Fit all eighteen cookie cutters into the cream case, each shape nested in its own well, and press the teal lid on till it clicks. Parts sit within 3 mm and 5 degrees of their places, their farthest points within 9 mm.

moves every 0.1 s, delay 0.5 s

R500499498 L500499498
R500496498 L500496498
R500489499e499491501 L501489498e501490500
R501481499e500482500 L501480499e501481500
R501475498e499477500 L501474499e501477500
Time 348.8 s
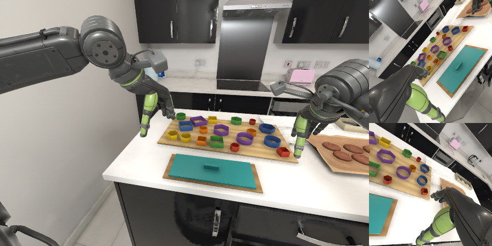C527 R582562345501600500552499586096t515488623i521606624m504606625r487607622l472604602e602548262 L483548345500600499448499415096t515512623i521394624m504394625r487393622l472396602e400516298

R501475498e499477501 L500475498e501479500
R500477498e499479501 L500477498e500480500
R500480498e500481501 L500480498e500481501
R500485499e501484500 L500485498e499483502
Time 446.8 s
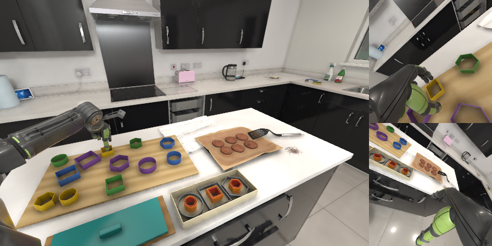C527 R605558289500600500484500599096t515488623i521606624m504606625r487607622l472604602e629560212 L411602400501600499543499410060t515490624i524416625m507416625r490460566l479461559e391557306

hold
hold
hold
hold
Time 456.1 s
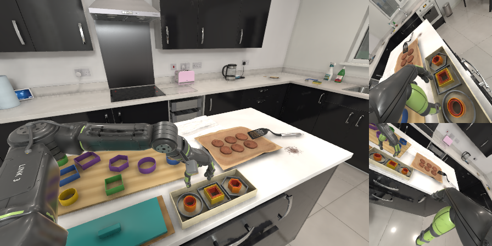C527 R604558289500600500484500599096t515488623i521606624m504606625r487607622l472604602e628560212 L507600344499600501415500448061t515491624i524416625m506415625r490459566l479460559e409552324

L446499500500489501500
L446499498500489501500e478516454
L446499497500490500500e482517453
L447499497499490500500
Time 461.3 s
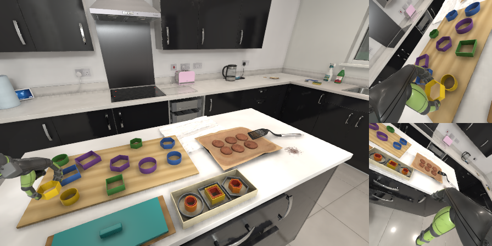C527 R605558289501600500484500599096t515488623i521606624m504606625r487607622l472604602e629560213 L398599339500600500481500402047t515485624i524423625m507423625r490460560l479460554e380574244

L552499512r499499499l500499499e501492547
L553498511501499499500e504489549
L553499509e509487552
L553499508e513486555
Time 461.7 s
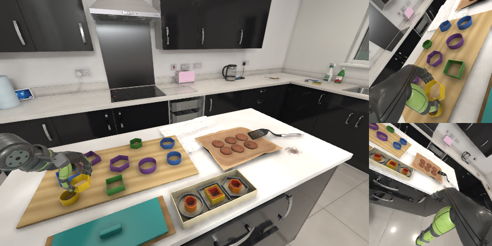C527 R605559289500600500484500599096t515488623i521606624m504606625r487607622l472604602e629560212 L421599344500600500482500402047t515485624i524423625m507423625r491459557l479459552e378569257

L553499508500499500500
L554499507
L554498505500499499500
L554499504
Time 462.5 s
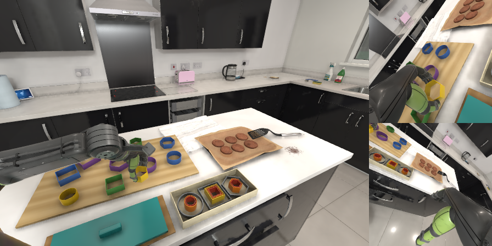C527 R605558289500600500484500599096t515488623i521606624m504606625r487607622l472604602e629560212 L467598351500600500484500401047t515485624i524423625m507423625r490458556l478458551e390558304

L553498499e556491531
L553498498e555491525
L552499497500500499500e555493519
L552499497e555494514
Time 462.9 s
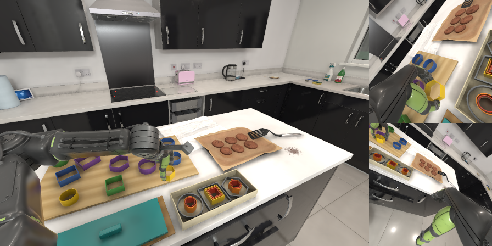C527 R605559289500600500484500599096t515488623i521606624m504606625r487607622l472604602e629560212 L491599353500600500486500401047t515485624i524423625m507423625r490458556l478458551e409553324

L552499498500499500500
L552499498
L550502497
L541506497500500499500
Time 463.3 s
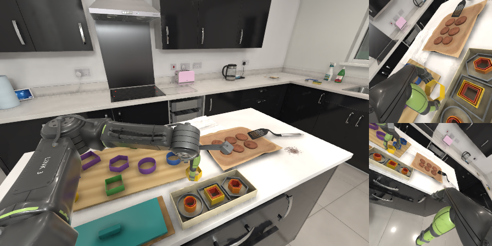C527 R604559289500600500484500599096t515488623i521606624m504606625r487607622l472604602e628560212 L514599352500600500487500401047t515485624i524423625m507423625r490458556l478458551e433549336

L531510498500499499500
L517510499
L506509499
L500505500
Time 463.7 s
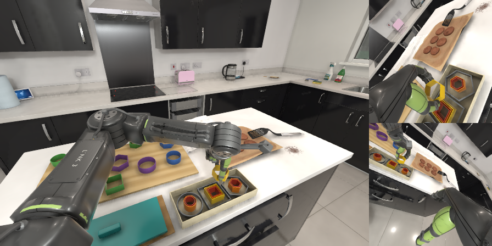C527 R604558289500600500484500599096t515488623i521606624m504606625r487607622l472604602e628559212 L537598352499600500488500401047t515485624i524423625m507423625r490458556l478458551e457547339

hold
hold
hold
hold
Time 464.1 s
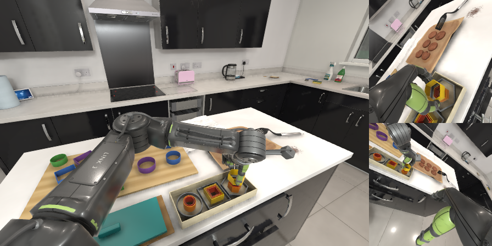C527 R604558289500600500484500599096t515488623i521606624m504606625r487607622l472604602e628559212 L546603351500600500488500401047t515485624i524423625m507423625r490458556l478458551e467550338

hold
L498499499
L497499499
hold
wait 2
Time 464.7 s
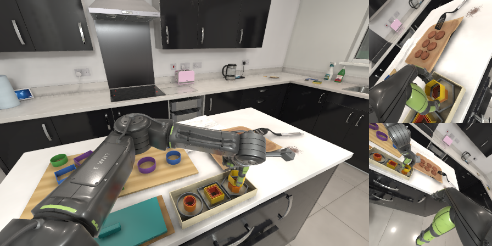C527 R604558289500600500484500599096t515488623i521606624m504606625r487607622l472604602e628559212 L547603351500600500488500401047t515485624i524423625m507423625r490458556l478458551e467551338

L499501500500502500500
L499503501500503500500
L498507501
L498511500e502502500
L499513499501500500500
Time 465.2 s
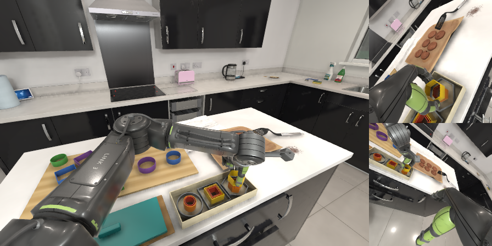C527 R604558289500600500484500599096t515488623i521606624m504606625r487607622l472604602e628559212 L546603351500600500488500401047t515485624i524423625m507423625r490458556l478458551e467551338

L499513499
L499513499
L499509500
L499504500
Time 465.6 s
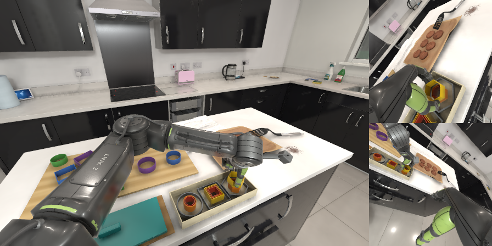C527 R604558289500600500484500599096t515488623i521606624m504606625r487607622l472604602e628559212 L546607352500600500486500401047t515485624i524423625m507423625r490458556l478458551e466552338

hold
hold
Lt500496500i500502500m499502500
Lt500501500i500501500m500501500
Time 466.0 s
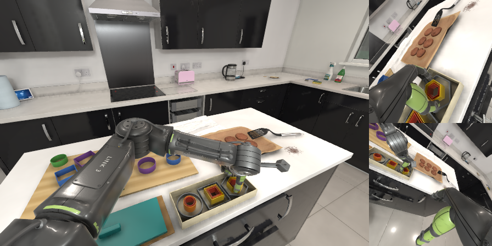C527 R604558289500600500484500599096t515488623i521606624m504606625r487607622l472604602e628560212 L546613352500600501486501401047t515485624i524423625m507423625r490458556l478458551e467555338

Lt500502500i500498500m500498500
Lt500504500i500496500m500496500
hold
Lt500502500m500497500r500500501l500500501
Lt500501500r500501502
hold
L498496500t500503500i500498500m500497500r500502503l501502503
L498490500m500496500r500502503l500501503
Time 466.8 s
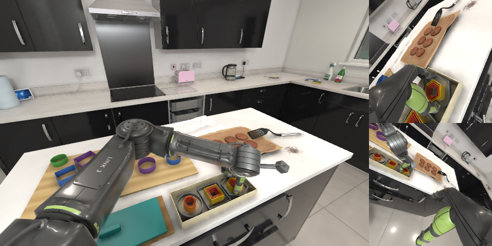C527 R604558289500600500484500599096t515488623i521606624m504606625r487607622l472604602e628560212 L546613352500600501486501401053t515488624i524420625m507420626r490458556l478458551e467555338

L494480499500501500500r500500506l501502505
L486470498500502500500m500499500
L472471497500504500500i500499500l501501504
L457480497500507500500r500500502l500500502e454489500
L447490496500508500500r500500502l500500502
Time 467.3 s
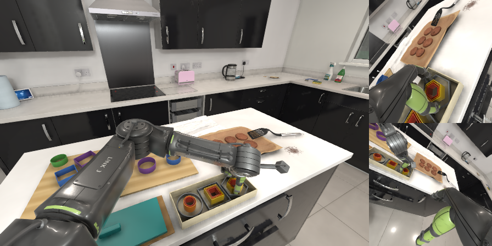C527 R604558289500600500484500599096t515488623i521606624m504606625r487607622l472604602e628560212 L546612352500600501486501401057t515489624i524418625m507417626r490460559l478460553e466554338

L444496495500508500500
L444499496500509500500
L445500496500509501500
L445500495500508501500
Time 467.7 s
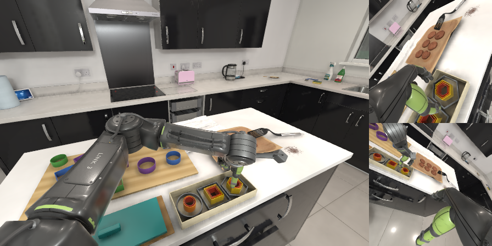C527 R604558289500600500484500599096t515488623i521606624m504606625r487607622l472604602e628560212 L538602351499600501481501402060t515491624i524416625m507415626r490460564l479461558e453549339

L445499495499508500500
L444499495499508500500
L444499495500508501500
L444499495500509501500
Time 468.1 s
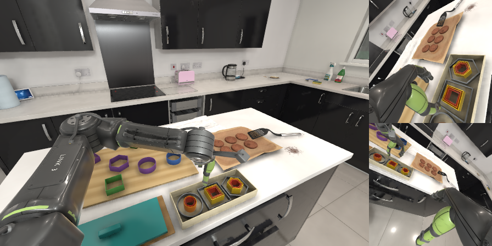C527 R604558289500600500484500599096t515488623i521606624m504606625r487607622l472604602e628560212 L514600349500600501468501405060t515491624i524416625m507415626r490460566l479461559e426551333

L445499494500509500500
L444500494500508501500
L444500494500508501500e471514439
L445499494499509501500e478517442
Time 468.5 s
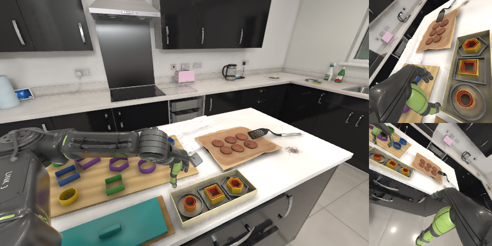C527 R604558289500600500484500599096t515488623i521606624m504606625r487607622l472604602e628560212 L490600347500600501456501410060t515491624i524416625m507415626r490460566l479461560e399555315

L445499494499509501500e485515446
L445499494500509501500e490512450
L446499494500509501500e494511457
L446499494500509501500e498512465
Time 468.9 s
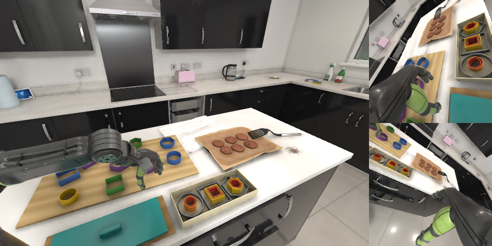C527 R605558289500600500484500599096t515488623i521606624m504606625r487607622l472604602e629560212 L466600345500600501445501416060t515491624i524416625m507415626r490460566l479461560e382561289

L446499494500509500500
L446500494499509500500
L446501494499509501500
L452503495500508501500e501505491
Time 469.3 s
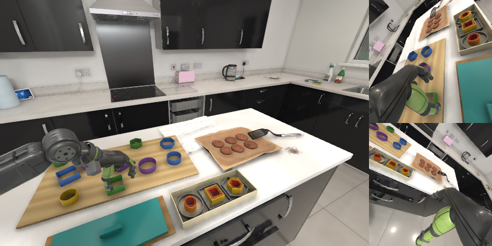C527 R605558289500600500484500599096t515488623i521606624m504606625r487607622l472604602e629560213 L443600343500600500435500424060t515491624i524416625m507415626r490460566l479461560e378567267

L461507496500506501500e501506495
L473510497500504501500e501505498
L486510498500503501500
L495507499
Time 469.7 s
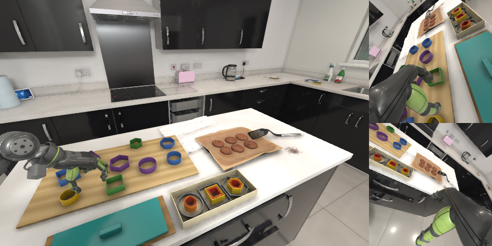C527 R605558289500600500484500599096t515488623i521606624m504606625r487607622l472604602e629560213 L419601341501600500425501433060t515491624i524416625m507415626r490460566l479461560e378570257

hold
L501500500
hold
L501499499
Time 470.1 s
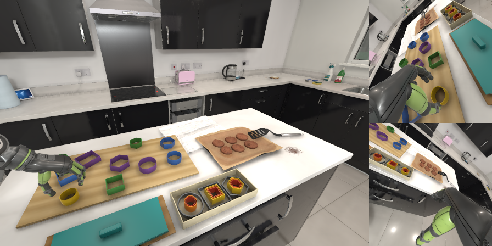C527 R605558289500600500484500599096t515488623i521606624m504606625r487607622l472604602e629560213 L403604340501600500420501440060t515491624i524416625m507415626r490460566l479461560e378572255

hold
hold
L502498499
L503498499
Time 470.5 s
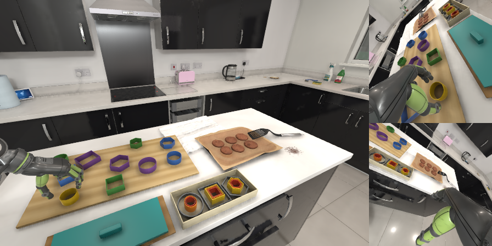C527 R605558289500600500484500599096t515488623i521606624m504606625r487607622l472604602e629560213 L402606340500600500420500440060t515491624i524416625m507415626r490460566l479461560e378573255

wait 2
L500504500
L500508500
L500511500
L501512500t500494500i500506500m500506500
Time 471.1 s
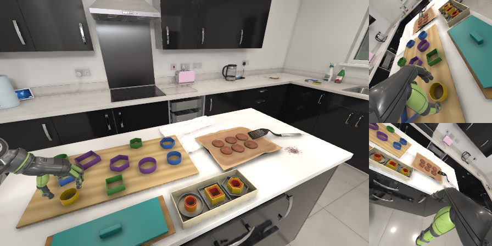C527 R605558289500600500484500599096t515488623i521606624m504606625r487607622l472604602e629560213 L403606340500600500420500440060t515491624i524416625m507415626r490460566l479461560e378572255

L501509500t500497500i500501500m500501500
L500504499t501493500i499503500m500503499r500500498l500500499
L500501499t500496500i500505500m500505500r500501500l501500500
Lt500496500i500505500m500505500r500500501
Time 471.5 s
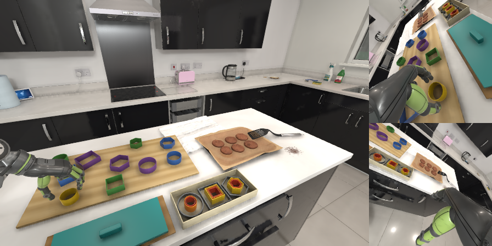C527 R605558289500600500484500599096t515488623i521606624m504606625r487607622l472604602e629560213 L403608340500600500420500440060t515491624i524416625m507415626r490460566l479461560e379573255

Lt500496500i500505500m500505500r500500501l500500501
Lt500499500i500501500m500501500
L501498499t501494499i500502499m500502499r500500498l500500499
L501493499t501491499i499504499m500503499r500500497l501500497
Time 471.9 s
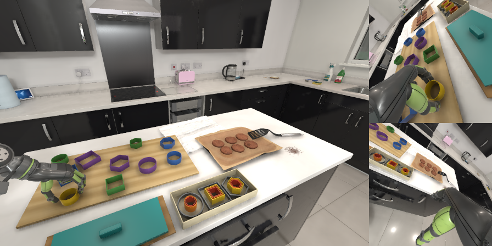C527 R605558289500600500484500599096t515488623i521606624m504606625r487607622l472604602e629560213 L403612340500600500420500440052t515486624i524419625m507419625r490460565l478461559e379574254

L501485499
L505474499500501500500i499505500m500504499r500500497l501500497
L513467499500503500500t500492499r500500497l501500497e499496510
L529473498500508500500i500506500
L544484498500513500500r500500497l500500498
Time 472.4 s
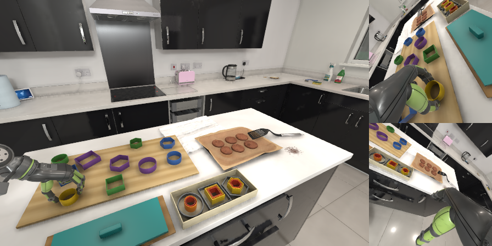C527 R605558289500600500484500599096t515488623i521606624m504606625r487607622l472604602e629560213 L403612340500600500420500440046t515484624i524422625m507423625r490460565l479461559e379573254

L552493497500515500500l500500498
L554497497500515500500
L554499496500515500500i499505499r500499497l500499498
L554499496500515499500e503496531
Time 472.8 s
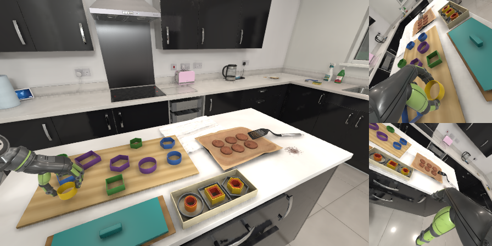C527 R605558289500600500484500599096t515488623i521606624m504606625r487607622l472604602e629560213 L407601340500600500418500443046t515483624i523422625m507423625r490460561l479461555e378572258

L553499497500514499500
L553499497500515500500
L553499496500515500500r500499499l500499499
L553499496500515499500
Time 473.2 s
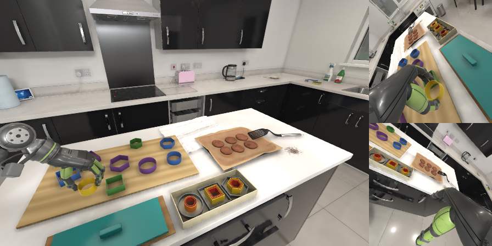C527 R605559289500600500484500599096t515488623i521606624m504606625r487607622l472604602e629560212 L429598338499600500407500463045t515483624i524423626m507423625r490460559l479461553e378568267

L553499496500515499500
L554499496500515499500r499498499l500499500
L554499496500515499500
L553499496500515499500
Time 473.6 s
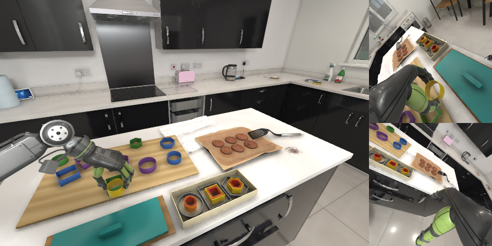C527 R605558289500600500484500599096t515488623i521606624m504606625r487607622l472604602e629560212 L452598337499600500401499485045t515483624i524423625m507423625r490459557l479460552e381564284

L552500496501514499500
L550501495501514499500e539486539
L542505496500512500500
L532509497500509500500
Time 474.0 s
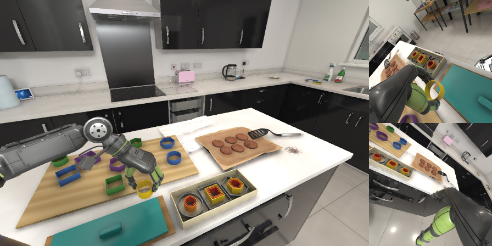C527 R605558289500600500484500599096t515488623i521606624m504606625r487607622l472604602e629560212 L476598335500600500400500508045t515483624i524423625m507423625r490458556l478458551e390558305

L518511497500505499500
L507509498501502499500
L501504499
hold
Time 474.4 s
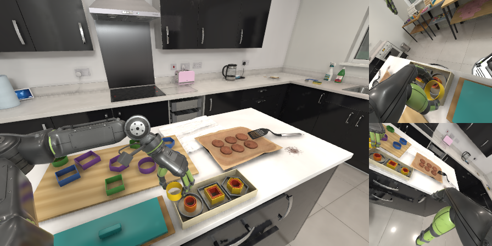C527 R604558289500600500484500599096t515488623i521606624m504606625r487607622l472604602e628560212 L498599334500600500405500530045t515483624i524423625m507423625r490457556l478458551e406552322

hold
hold
hold
hold
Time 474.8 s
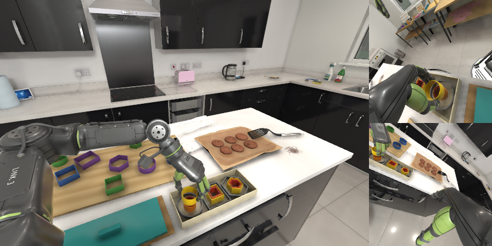C527 R604558289500600500484500599096t515488623i521606624m504606625r487607622l472604602e628560212 L505604333500600500407500536045t515483624i524423625m507423625r490457556l478458551e411552325

L499499499
L498499499
hold
hold
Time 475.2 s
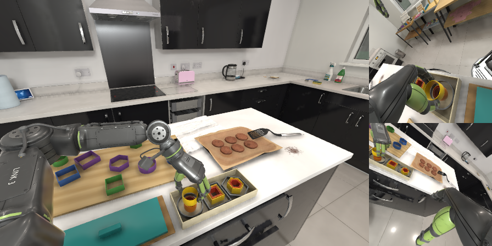C527 R604558289500600500484500599096t515488623i521606624m504606625r487607622l472604602e628560212 L505604333500600500407500536045t515483624i524423625m507423625r490457556l478458551e411552325

hold
L501501500499500501500
L502504500498500501500
L501508500498500501500
L500511500
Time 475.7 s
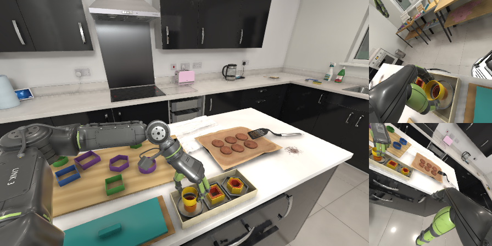C527 R604558289500600500484500599096t515488623i521606624m504606625r487607622l472604602e628560212 L505604333500600500407500536045t515483624i524423625m507423625r490457556l478458551e411552325

L499513499
L499514499
L499513499
L500510499
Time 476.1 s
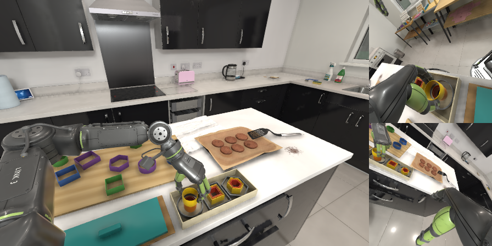C527 R604558289500600500484500599096t515488623i521606624m504606625r487607622l472604602e628560212 L505606334499600498407499536045t515483624i524423625m507423625r490457556l478458551e412553326

L500504499
hold
hold
Lt501496500i500502500m500502500
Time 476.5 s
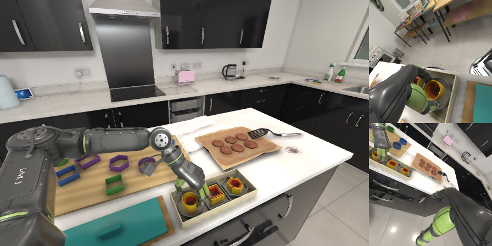C527 R604558289500600500484500599096t515488623i521606624m504606625r487607622l472604602e628560212 L505612334498600498407499536045t515483624i524423625m507423625r490457556l478458551e412555326

Lt501500500i500501500m500501500
Lt500502500i500498500m500498500
Lt500504500i500496500m500496500
hold
Lr500501501l500500501
Lt500502500m500498500r500501502
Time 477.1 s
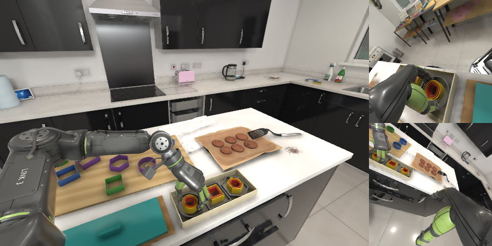C527 R604558289500600500484500599096t515488623i521606624m504606625r487607622l472604602e628560212 L505613334499600498407499536046t515484624i524422625m507423625r490457556l478458551e413555326

Lt500503500
L500496499t500506500i500497500m500494500r500500503l501502502
L500490499t500507500m500493500r500500504l500501503
L495480500500499500500t500506500i500497500m500496500r500501503l501502505
L488470502500496500500t500501500r500500502
L475471505501492500500t500503500i500496500m500497500r500500502l500500503e478492483
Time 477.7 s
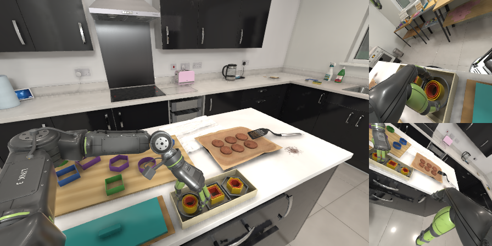C527 R604558289500600500484500599096t515488623i521606624m504606625r487607622l472604602e628560212 L505613334499600498407499536053t515487624i524419625m507420625r490458557l478458552e412555326

L459481510501486500500t500502500i500496500r500500502l500500502
L449490512500483500500r500500502
L446496513500482500500r500500502
L447499514500482500500r500500502l501500501
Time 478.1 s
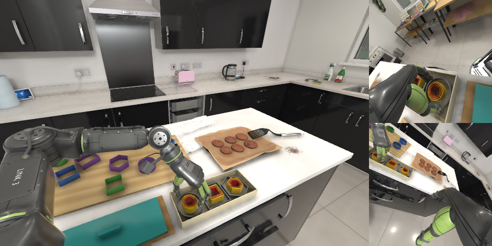C527 R604558289500600500484500599096t515488623i521606624m504606625r487607622l472604602e628560212 L503605334499600498406499534064t515493624i524415625m507414625r490459561l478460557e410554324

L448500514500481500500
L448499513501481501500r500501501
L447499513501482501500r500501501l500501501
L447500513500482501500e485512465
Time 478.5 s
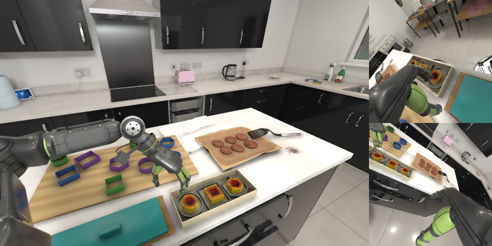C527 R604558289500600500484500599096t515488623i521606624m504606625r487607622l472604602e629560212 L483600340500600499401500510069t515495624i524412625m507411625r490459564l478460558e394556310

L449500513501482500500
L454503511501484500500
L461507509500487501500
L473510506500491501500
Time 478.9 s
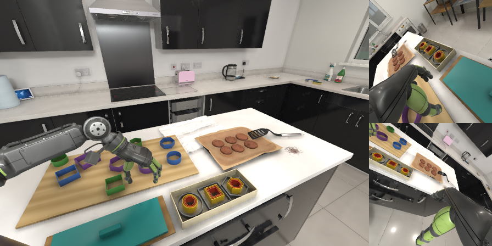C527 R605558289500600500484500599096t515488623i521606624m504606625r487607622l472604602e629560212 L460600346500600499402500482069t515495624i524412625m507411625r490459565l479461559e383561292

L487510503501495501500
L496507500
L500502499
L500499499500500500500
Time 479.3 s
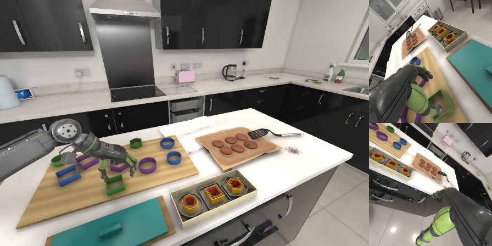C527 R605559289500600500484500599096t515488623i521606624m504606625r487607622l472604602e629560212 L440603352500600499409500459069t515495624i524412625m507411625r490460566l478461560e380565280

L500499499
hold
hold
hold
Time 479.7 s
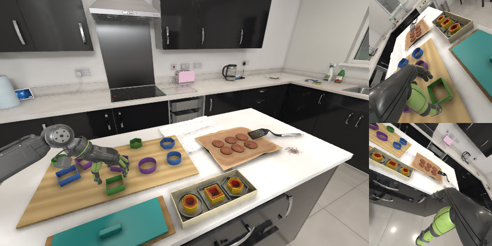C527 R605559289500600500484500599096t515488623i521606624m504606625r487607622l472604602e629560212 L436606353500600500411500454069t515495624i524412625m507411625r490460566l478461560e379565278

L502498499
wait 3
L500503498
L500507497
L500510497
